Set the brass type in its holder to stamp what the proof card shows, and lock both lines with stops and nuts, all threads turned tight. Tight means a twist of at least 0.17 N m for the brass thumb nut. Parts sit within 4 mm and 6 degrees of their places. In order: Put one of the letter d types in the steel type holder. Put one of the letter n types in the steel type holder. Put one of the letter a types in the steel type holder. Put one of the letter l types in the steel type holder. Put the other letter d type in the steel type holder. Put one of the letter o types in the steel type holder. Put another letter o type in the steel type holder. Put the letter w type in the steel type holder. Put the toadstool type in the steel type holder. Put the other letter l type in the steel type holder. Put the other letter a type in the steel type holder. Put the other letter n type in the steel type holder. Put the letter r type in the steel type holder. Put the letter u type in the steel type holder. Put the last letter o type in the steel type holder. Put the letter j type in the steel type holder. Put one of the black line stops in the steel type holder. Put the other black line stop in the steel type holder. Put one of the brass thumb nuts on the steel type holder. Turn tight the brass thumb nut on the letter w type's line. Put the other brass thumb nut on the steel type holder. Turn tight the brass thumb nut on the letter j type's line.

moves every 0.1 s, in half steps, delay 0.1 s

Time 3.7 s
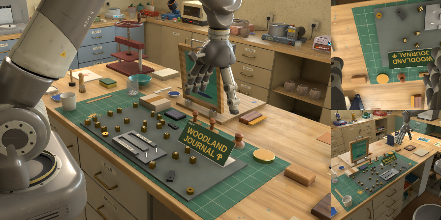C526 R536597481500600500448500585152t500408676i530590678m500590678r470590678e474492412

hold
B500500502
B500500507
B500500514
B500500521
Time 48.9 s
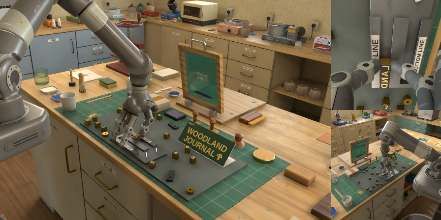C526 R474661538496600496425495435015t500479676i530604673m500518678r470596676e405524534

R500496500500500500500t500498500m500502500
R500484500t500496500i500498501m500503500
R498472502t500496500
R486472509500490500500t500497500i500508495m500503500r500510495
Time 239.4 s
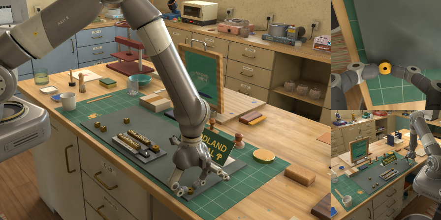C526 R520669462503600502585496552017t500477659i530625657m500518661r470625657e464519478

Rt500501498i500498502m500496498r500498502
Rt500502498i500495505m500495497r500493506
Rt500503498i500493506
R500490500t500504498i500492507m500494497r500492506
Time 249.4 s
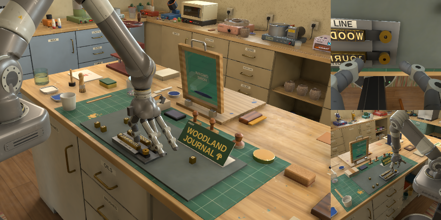C526 R483655510507600495580492441059t500449676i530624657m500531678r470625657e418507516

R500498498500390498500t500512500m500495500
R500500500500390498500t500512500m500496500
R500500500500392498500t500513500m500498500
R500500498500392500500t500513500
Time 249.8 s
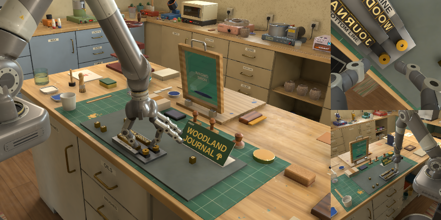C526 R483654510510599502597490521039t500462676i530624657m500525678r470625657e427500501

R500500496500390500500t500502499m500497499
R500498498502390500500t500504498i500495504m500493498r500495504
R502498498504390500500t500502500i500501500m500499500r500501500
R502500498504390500500t500506499i500499501m500497499r500499501e541502438
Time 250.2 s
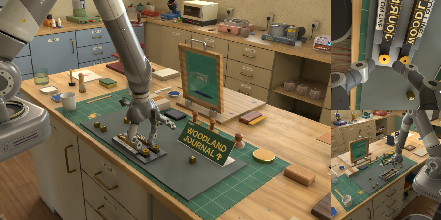C526 R483654510506599509548489587029t500469675i530622659m500521677r470622659e438497485

R502500500502392500500t500507499i500494505m500495498r500494505
R500500500502390500500t500502500i500501499m500503501r500501499
R502500500502390502500t500501501
R502502498502390502500
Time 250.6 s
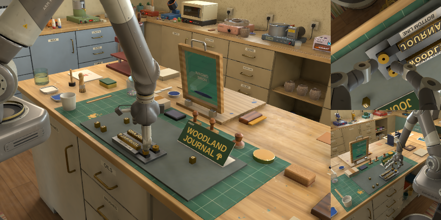C526 R483654510496599512467488594026t500473675i530622659m500522677r470623658e445499475

R502502500502390502500
R502500502502392502500
R500500502500392502500
R502500502500400502500
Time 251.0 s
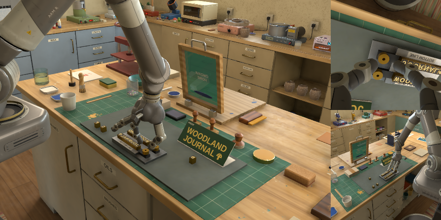C526 R483654510487599505408486538028t500473676i530624657m500524678r470624657e452503469

R500502502500414502500
R500510502500442502500
R500520502500468500500
R500532500500486500500
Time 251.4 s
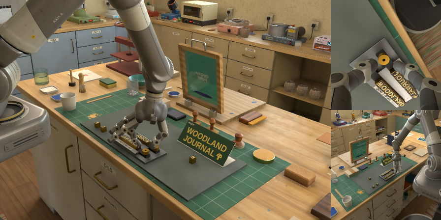C526 R483657510485599499402485491028t500473676i530624657m500524678r470625657e456507468

R498536500
R500522500
R500508500
hold
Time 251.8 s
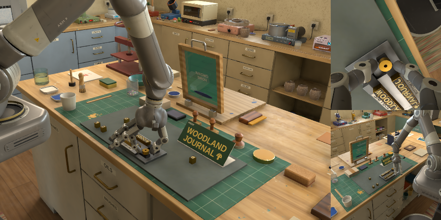C526 R483662510485599499402485489028t500473676i530624657m500524678r470625657e459510470

hold
R500498500t500505500m500496500
R500498500500502500500m500495500e496496506
Rt500506500m500495500
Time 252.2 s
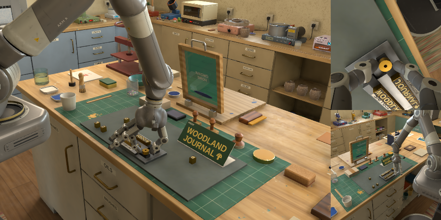C526 R483662510485599499402485490023t500475676i530624657m500521678r470625657e458510470

R500500500500502500500t500500499m500495500
Rt500504498m500495498r500499501
R500500500500508500500t500509497i500495504m500487495r500495505
R500500500500536500500t500515495i500493506m500480491r500493506
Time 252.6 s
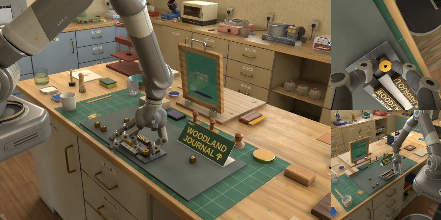C526 R483662510485599499401485493020t500476676i530624658m500519678r470624658e458510471

R500500500500568500500t500515495i500492506m500479491r500493506
R500498500500592500500i500492506m500479491r500492506
R498498500500608500500t500514495i500492506r500492506
R498498500500614500500i500492505r500492506
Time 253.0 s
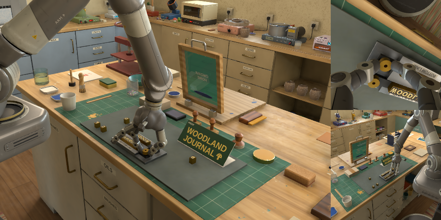C526 R483662510488599508418485555018t500478676i530614665m500519678r470614665e456507471

R498498500500616500500i500492505r500492505
R498500500500616500500i500492505r500492505
R498498500500614500500i500492505r500493504e468482536
R498498502500614500500i500492504r500493504
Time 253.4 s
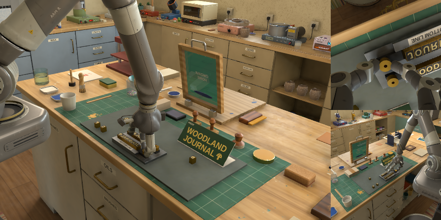C526 R483662510498599514491485599018t500478676i530604671m500519678r470605672e450503477

R500498502500616500500i500491504r500494503
R500498502500614500500
R500500502500610500500i500496503r500496502
R500500502500600498500
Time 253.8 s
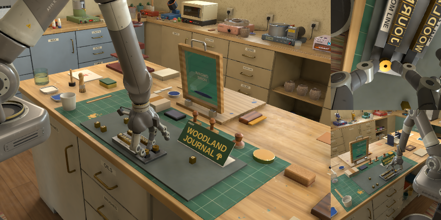C526 R483662510510599511570486570017t500478676i530596675m500518678r470599675e442502489

R500498502500592498500r500497501
R502498502500588500500
R502500502498588500500e433524592
R502498502498572500500r500498501
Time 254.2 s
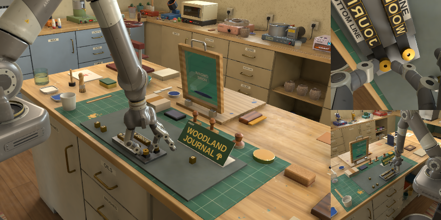C526 R483662510514599502599486509017t500478676i530595677m500518678r470596676e430504505

R502498502500538498500
hold
hold
hold
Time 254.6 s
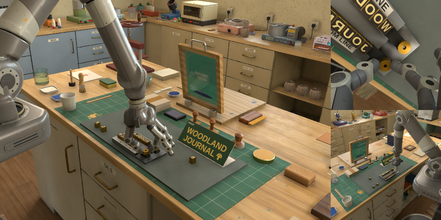C526 R483662510515599499599485492018t500477676i530595677m500518678r470594677e426506510

Rt500509497m500487495
R502498500500492500500t500501499m500498499
R502496500500462500500t500499500m500501500
R500496498500430500500t500498500m500503500
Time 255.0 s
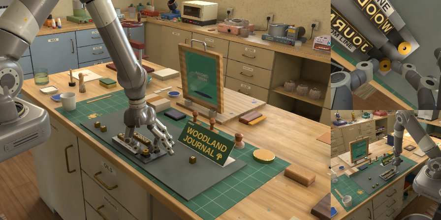C526 R483662510515599501599485504021t500476676i530595677m500520678r470594677e428505507

R502494498500414500500t500497500m500503500
R502494498500408500500
R500496500500402502500
R500498498500394502500i500502499m500502500r500502499e548496429
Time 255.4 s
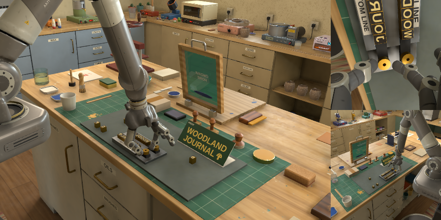C526 R483660510511599509574485566026t500473676i530595677m500522678r470594677e439501490

R500500498500388500500i500515491r500516491
R500502500502386500500i500517491r500517491
R502500500502386502500i500516490m500501500r500519488
R502500498500384502500i500515489r500515490
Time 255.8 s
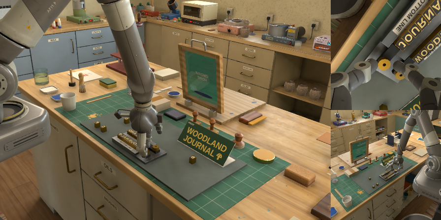C526 R483660510500599515497485599028t500473676i530613667m500524678r470611668e448502477

R500500500500384500500i500506495r500512491e529516472
R500502502500386500500i500508494r500508493
R500502502500386500500i500505496r500504496
R500504500500386502500i500506495r500505496
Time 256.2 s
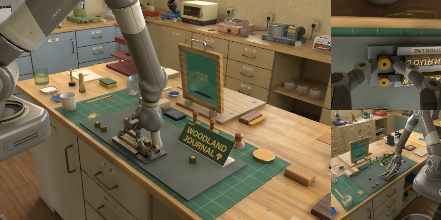C526 R483661510489599509422485560028t500473676i530617664m500524678r470620661e454506472

R502504500500392500500i500505496r500505496
R502506500500402500500i500505496r500505496
R500504502500428500500i500505496r500501499
R498502500498468500500i500505496
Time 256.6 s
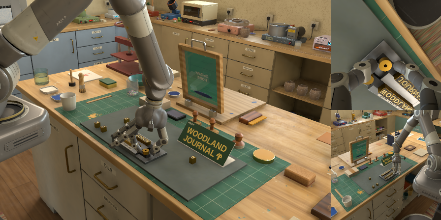C526 R483662510485599500401485494028t500473676i530622660m500524678r470624657e458510470

R500500500
R500500500500500500500
hold
hold
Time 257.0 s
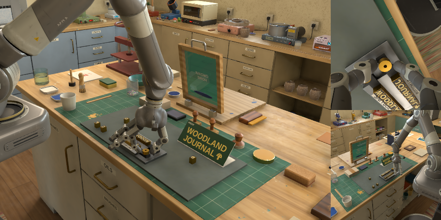C526 R483662510485599499402485490028t500473676i530625657m500524678r470624657e459510470

R500500500500502500500t500506500m500495500
hold
R500500500500502500500
R498500500500504500500t500500499m500495500
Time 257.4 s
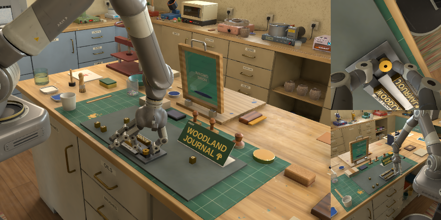C526 R483662510485599499402485491021t500476676i530625657m500521678r470624657e459510470

Rt500506498i500498502m500492498r500499501
R498500500500508500500t500511496i500494505m500485494r500495504
R500500500500534500500t500517494i500493506m500480491r500493506
R500500498500566500500i500493506r500493506e488490507
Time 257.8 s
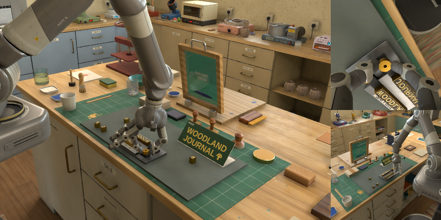C526 R483662510485599501401485504018t500477676i530620661m500518678r470620661e458510470

R498498498500592500500t500516494i500492506m500480491r500492506
R498498500500608500500i500492506r500492506
R498498500500616500500i500492506r500492506
R498498500500616500500i500492505r500492505
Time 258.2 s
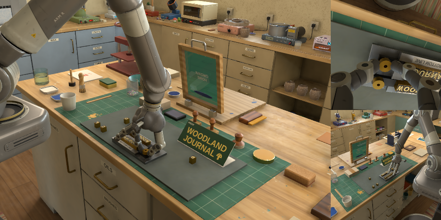C526 R483662510490599511433485573017t500478676i530612668m500518678r470612667e454506473

R498498500500614500500
R498498500500614500500
R498498500500616500500i500495502r500495503
R498498500500614500500i500494503r500494503
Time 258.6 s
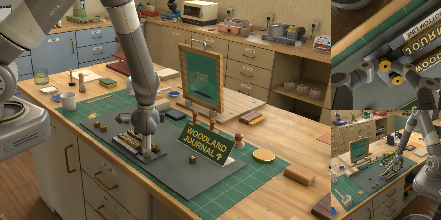C526 R483662510502599514514485598017t500478676i530604672m500519678r470605672e448503479

R500498500500612500500
R500498502500610500500i500494503r500496502e452496571
R500498502500602498500r500496502
R500498502500594498500
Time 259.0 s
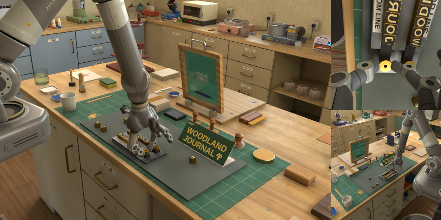C526 R483662510512599509582485556017t500478676i530597675m500518678r470599675e439502493

R500500500500588500500i500497501
R500500500500586500500
R502498500498572500500
R502498500498538498500
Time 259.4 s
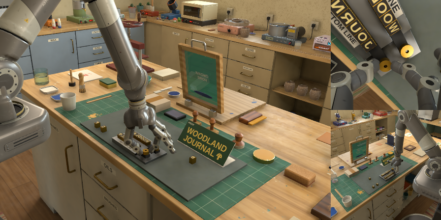C526 R483662510514599500599486496017t500478676i530594676m500518678r470597676e427506509

hold
hold
R502498500500498500500t500513495m500482493r500499500
R502498500500492500500t500505498m500493497
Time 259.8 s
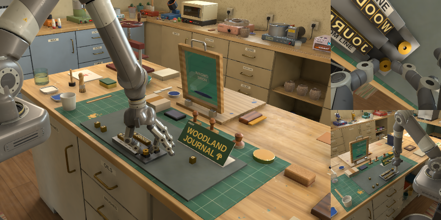C526 R483662510515599499599485492018t500478676i530594676m500519678r470596676e426507511

R502496498500464500500t500499500m500501500r500501500
R500494498500432500500t500498500m500502500r500501500
R500494498502414500500t500498500m500503500
R500494498502408500500t500498500m500503500
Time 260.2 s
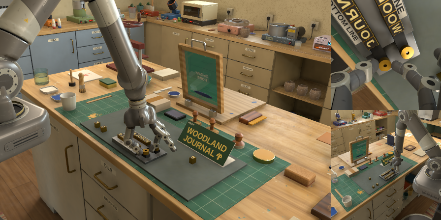C526 R483661510514599505593485534023t500474676i530594676m500521678r470597676e434503500

R502496498500400500500
R500498500500394500500i500502499m500502500r500502499
R500498500502390502500i500515492r500514492e544502431
R502498500502386502500i500517491m500501500r500517490
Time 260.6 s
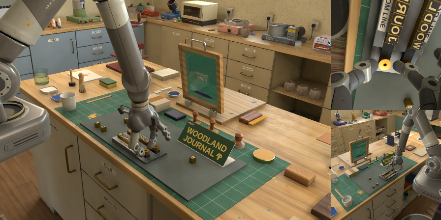C526 R483661510506599513541486590027t500473676i530598675m500523678r470600674e444501484

R502500500500384500500i500517490m500501500r500516490
R500500500500384500500i500515489r500513490
R500500502500384502500i500513490r500511491
R502500500500386502500i500510492r500509493
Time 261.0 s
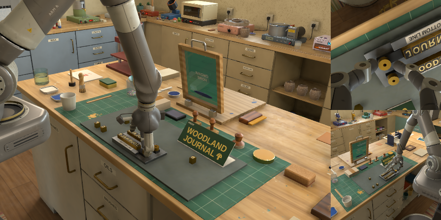C526 R483661510494599513456486588028t500473676i530618662m500524678r470619662e451504474

R502502500500386500500
R500504502500386500500e524520491
R500504502500392500500r500501499
R500506502500404500500i500501499
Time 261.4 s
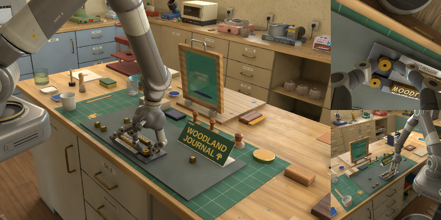C526 R483661510486599503404485524028t500473676i530624658m500524678r470624657e456508471

R502506500500430500500
R500502500500468500500
hold
R500500500500500500500
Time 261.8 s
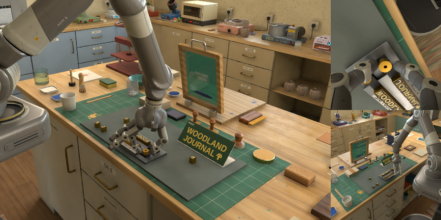C526 R483662510486599499401486492028t500473676i530624657m500524678r470625657e458510471

R500500500
hold
R500500500500502500500t500506500m500495500
R498500500
